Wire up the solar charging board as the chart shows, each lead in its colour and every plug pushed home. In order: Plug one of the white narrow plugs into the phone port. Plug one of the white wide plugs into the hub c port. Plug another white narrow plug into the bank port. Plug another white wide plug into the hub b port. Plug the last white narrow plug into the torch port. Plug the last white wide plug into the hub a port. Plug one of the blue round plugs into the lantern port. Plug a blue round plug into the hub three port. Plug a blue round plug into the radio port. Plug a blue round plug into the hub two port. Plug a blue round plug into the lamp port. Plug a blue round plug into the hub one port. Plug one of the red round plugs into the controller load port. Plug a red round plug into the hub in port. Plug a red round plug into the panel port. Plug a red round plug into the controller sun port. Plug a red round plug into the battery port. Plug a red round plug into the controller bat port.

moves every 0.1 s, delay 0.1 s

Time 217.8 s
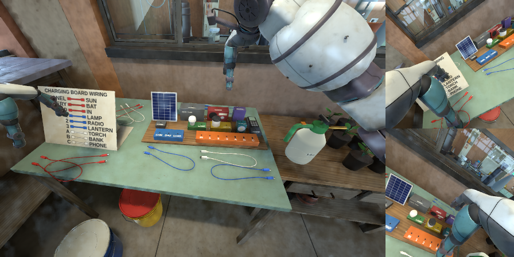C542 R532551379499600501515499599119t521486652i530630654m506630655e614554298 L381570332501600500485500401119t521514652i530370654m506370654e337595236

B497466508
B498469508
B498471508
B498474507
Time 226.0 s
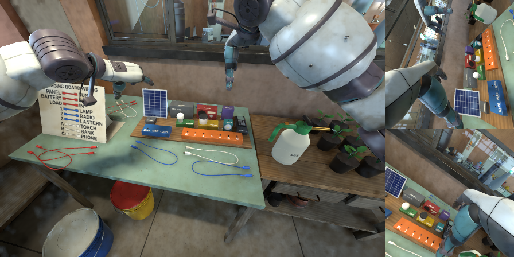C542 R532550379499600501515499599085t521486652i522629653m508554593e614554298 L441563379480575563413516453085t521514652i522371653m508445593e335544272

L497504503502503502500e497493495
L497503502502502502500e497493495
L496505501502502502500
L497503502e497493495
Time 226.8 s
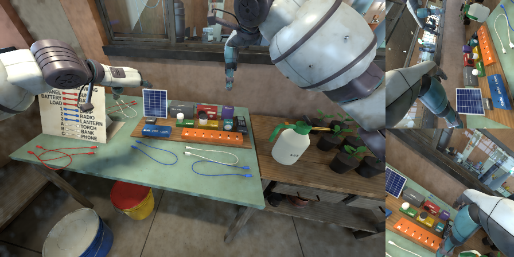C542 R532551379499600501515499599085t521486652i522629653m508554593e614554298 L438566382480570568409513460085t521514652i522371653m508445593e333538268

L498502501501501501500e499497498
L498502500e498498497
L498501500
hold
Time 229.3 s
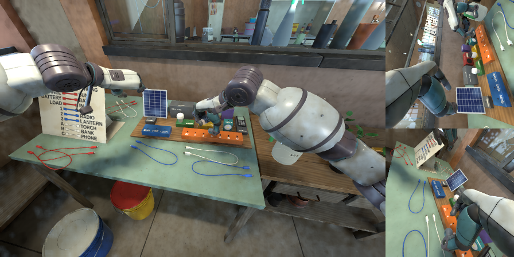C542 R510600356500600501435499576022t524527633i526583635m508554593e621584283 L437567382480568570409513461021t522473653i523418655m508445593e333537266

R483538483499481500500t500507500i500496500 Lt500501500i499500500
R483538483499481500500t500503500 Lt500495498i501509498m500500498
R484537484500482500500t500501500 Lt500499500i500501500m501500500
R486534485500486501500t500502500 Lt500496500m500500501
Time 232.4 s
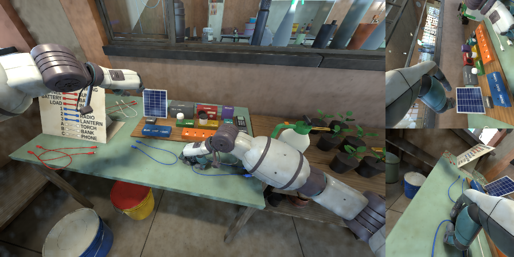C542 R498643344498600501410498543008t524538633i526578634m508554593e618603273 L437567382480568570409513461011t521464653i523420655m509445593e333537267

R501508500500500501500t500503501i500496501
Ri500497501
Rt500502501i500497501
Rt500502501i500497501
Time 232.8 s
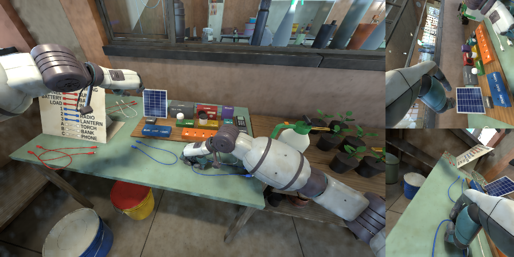C542 R498643344497600501410497543002t524541632i527573634m508554593e618604272 L437567382480568570409513461011t521464653i523420655m509445593e332537267

Rt500503501i500497501
R500507500i500497501
Rt500503501i500497501
Rt500503501i500497501
Rt500503501i500497501
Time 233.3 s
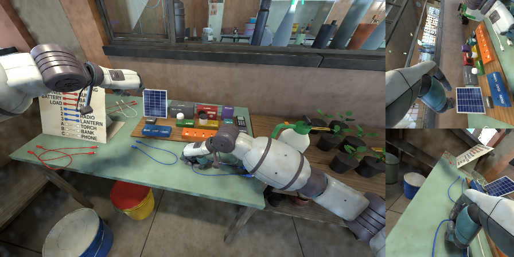C542 R498643344497600501410497543000t524544632i527570634m508554593e618604272 L437567382480568570409513461011t521464653i523420655m509445593e333537267

R500506500t500503501i500497502
R500504500t500503501i500497501
R500502500t500503501i500497501
R501500499t500504500i500497500
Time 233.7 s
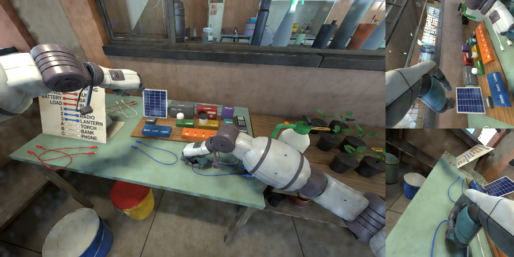C542 R498643344497600501410497543000t524547633i528566635m508554593e618603272 L437567382480568570409513461011t521464653i523420655m509445593e333537267

R501498500t500504500i500496500
R501495500t501505499
R500490500t500502499i500499500
R500485500t501505497i501496497m500500498
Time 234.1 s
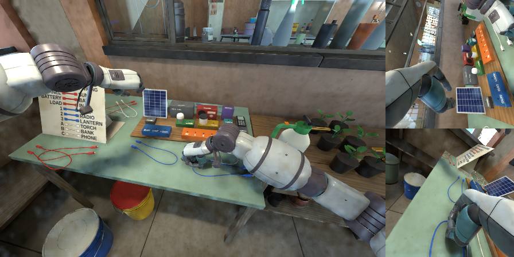C542 R498642344497600501410497543000t524549635i528565636m508554593e618603272 L437567382480568570409513461011t521464653i523420655m509445593e333537266

R500482500t501506497i501495497m500499496
R500479500
R500482500m500500496
R500490500m500500496
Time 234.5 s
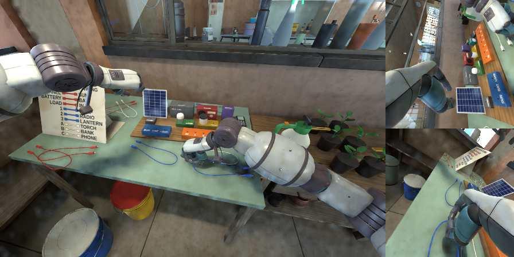C542 R498635344497600501410497543000t524549634i528565636m508554590e619601274 L437567382480568570409513461011t521464653i523420655m509445593e333537266

Rm500500496
Rm500500496
Rm500500496
R496501497500499500500m500500496e500498502
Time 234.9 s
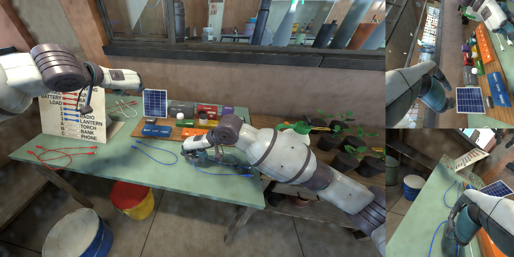C542 R499632344497600501410497543000t524549634i528565636m509554585e619600275 L437567382480568570409513461011t521464653i523420655m509445593e333537266

R489503490500498500500
R482505483500494499500m500501498
R477507479500488498500m500501498
R477507480500485498500
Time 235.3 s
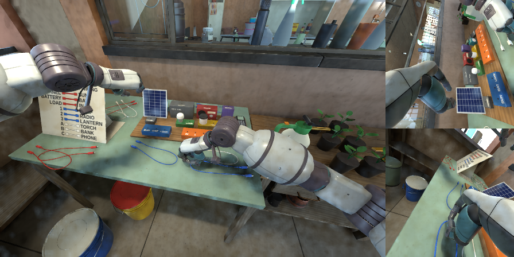C542 R494633340497600501408497539000t524549634i528565636m509554581e617600276 L437567382480568570409513461011t521464653i523420655m509445593e332537266

R478508481499485498500m500501499
R481509482499488499500
R483509484
R488511488
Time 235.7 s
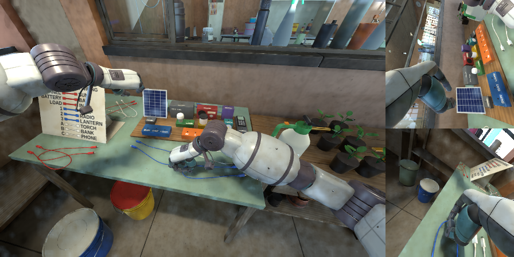C542 R486637332500600501402500520000t524549634i528565636m509556579e612601280 L437567382480568570409513461011t521464653i523420655m509445593e333537266

R494512494
R498511498
hold
hold
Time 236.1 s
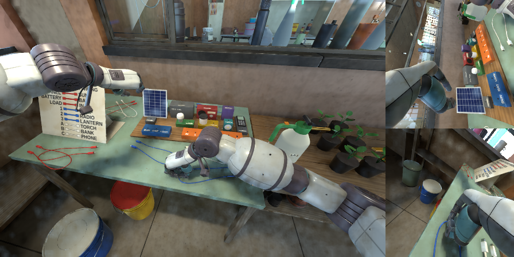C542 R482641329500600500402500519000t524549634i528565636m509556579e610604279 L437567382480568570409513461011t521464653i523420655m509445593e333537267

hold
Rt501504497i501497498m500500501
Rt501497498i500505499m500500502
Rt500489499i498514499m500500509
Rt500486500i498516500m500499512
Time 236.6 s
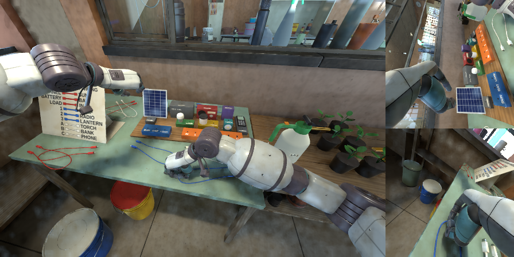C542 R482641329500600500402500519000t524548633i528567635m509556581e610604279 L437567382480568570409513461011t521464653i523420655m509445593e333537266

Rm500499510
R500498500
R500492500m500500502
R500484501
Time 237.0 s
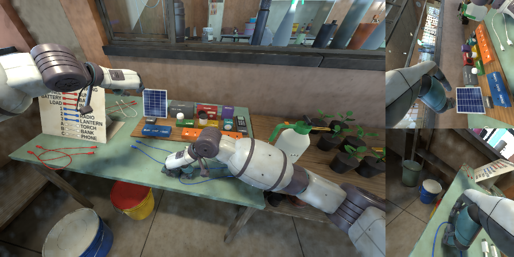C542 R482641329500600500402500519013t524535634i526581635m509554592e610604279 L437567382480568570409513461011t521464653i523420655m509445593e333537266

R500477501
R500473500
R500471500e501485510
R500472500
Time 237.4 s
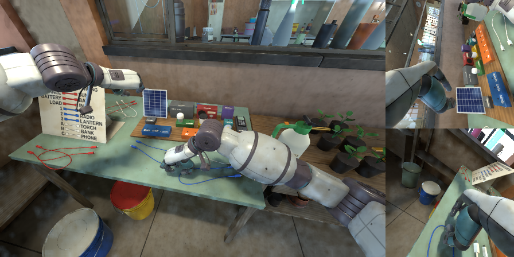C542 R482630329500600501402500519013t524535634i526582635m509554593e610600283 L437567382480568570409513461011t521464653i523420655m509445593e333537266

R500476500
R500480500499500500500
R500483500
R500486500
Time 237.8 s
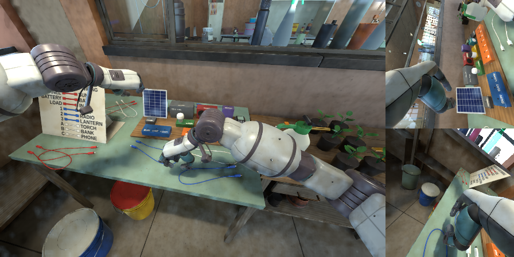C542 R482621329500600500402500519013t524535634i526582635m509554593e610595286 L437567382480568570409513461011t521464653i523420655m509445593e333537266

R499492500
R500497500
R500500500
hold
hold
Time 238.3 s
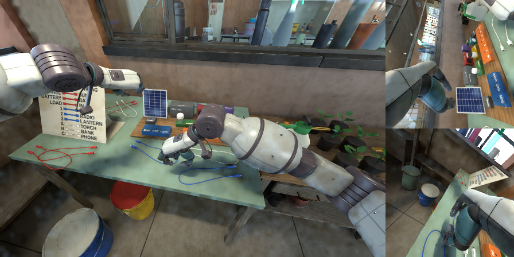C542 R482619329500600500402500519013t524535634i526582635m509554593e610594286 L437567382480568570409513461011t521464653i523420655m509445593e333537266

R501500500500501499500
R503499501499502498500
R505498501498505498500e503492503
R508497502498508497500e506488503
R511495502497510495500e507485504
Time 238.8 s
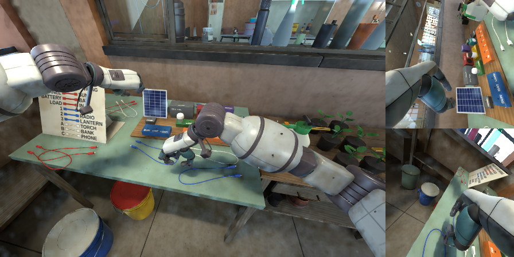C542 R483618329502600498403502522013t524535634i526582635m509554593e610593287 L437567382480568570409513461011t521464653i523420655m509445593e333537266

R514493504496513494500e507483505
R517493505496516494500e510480504
R519491506497519493500e510477505
R521489506497521493500e510474505
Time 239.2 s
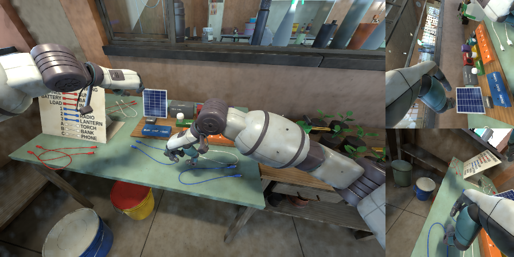C542 R489616330508599492409510539013t524535634i526582635m509554593e613586288 L437567382480568570409513461011t521464653i523420655m509445593e333537266

R522488507497523493500e511473504
R524486509498525494500e512471503
R526484511500527494500e512469503
R526483511501529494500e512467503
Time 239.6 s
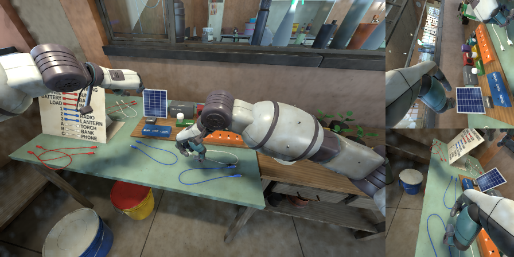C542 R499611333514598485427520565013t524535634i526582635m509554593e618576290 L437567382480568570409513461011t521464653i523420655m509445593e333537266

R527481512502530495500e511466502
R526480512504530497500e511468500
R526480512505529498500e512470498
R526479513506529499500e510471498
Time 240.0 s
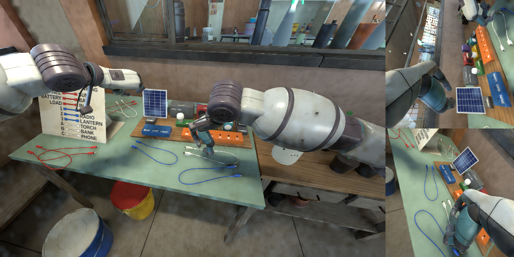C542 R509604337512597481462522590013t524535634i526582635m509554593e623562290 L437567382480568570409513461011t521464653i523420655m509445593e333537266

R525479513507527500500e509472497
R524480512508526500500e508474497
R522480510508523500500e507475497
R519482509507521501500e507478497
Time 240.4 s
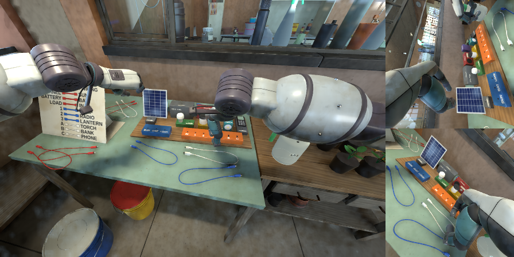C542 R520596343506599487500513599013t524535634i526582635m509554593e627551288 L437567382480568570409513461011t521464653i523420655m509445593e333537266

R517484508507518502500e506481496
R515486507506515501500e505485497
R512488505505511501500e504488497
R508492503504508500500e502492499
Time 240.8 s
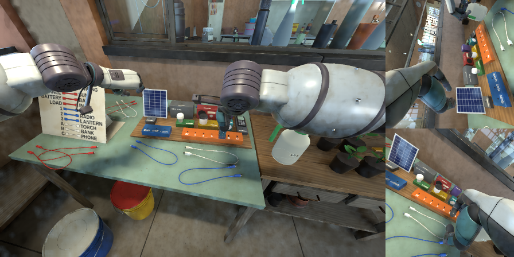C542 R527588347500600497528503596013t524535634i526582635m509554593e630542286 L437567382480568570409513461011t521464653i523420655m509445593e332537266

R505495502503505500500e501495499
hold
hold
hold
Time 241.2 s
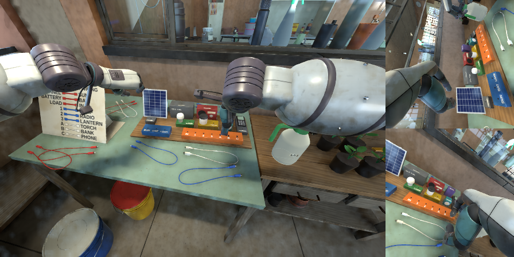C542 R529587347500600500533500594013t524535634i526582635m509554593e631541286 L437567382480568570409513461011t521464653i523420655m509445593e333537266

hold
R500513500t500502500i500499500 L510500494500504500500
R500528500t500502499 L522500487500507500500
R500543499t500504499i500497499m500500497e501521498 L532500481499510500500
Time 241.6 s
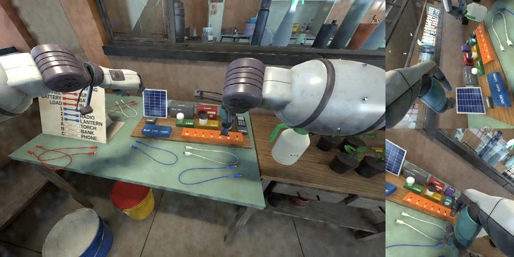C542 R529588348500600500533500594013t524535634i526582635m509554593e631542286 L438567381481568570408513463011t521464653i523420655m509445593e333537267

R500549500t500499500i500499500m500499500e500523498 L537500479499511500500
R500552500t500501499i500498499m500500499e500525497 L541500477500512500500
R499552499t500502499i500497499m500500496e499527497 L543500476500513500500
R500547499t500499500i500500501m500501501e500524496 L543500475500514500500
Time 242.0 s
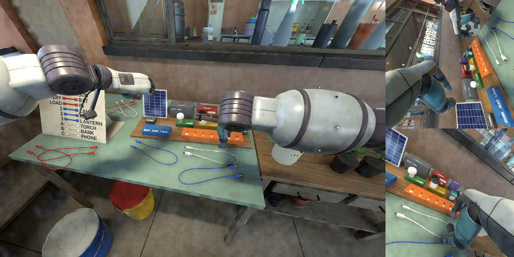C542 R529607347500600500533500594010t524536633i526580635m509554592e630551285 L453567373491569572403512477011t521464653i523420655m509445593e334537270

R500543499500500501500t500501500i500499500m500500501e499522496 L542501476499513500500
R500535500t500499501i500501501m500500503e498518497 L539500477499512500500
R500530499e497515498 L536500480500512500500
R500517499500500500500m500500501 L531500482500510499500
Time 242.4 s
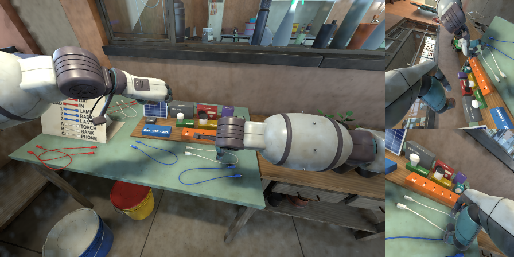C542 R529625347500600500534500594009t524537633i526578635m509554592e630560284 L470567362504569572401512495011t521464653i523420655m509445593e338536278

R500506500 L527501484500509499500
L522500487499507500500
L518500490499506500500
L511500494
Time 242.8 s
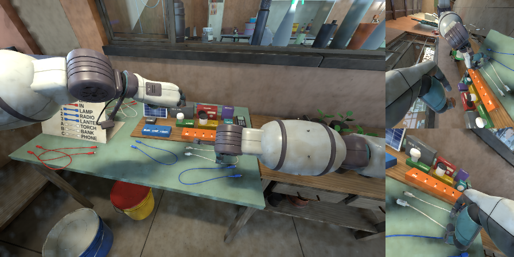C542 R529629347500600500534500594009t524537633i526579635m509554593e630563284 L482567356513569571401512507011t521464653i523420655m509445593e342536283

hold
hold
hold
hold
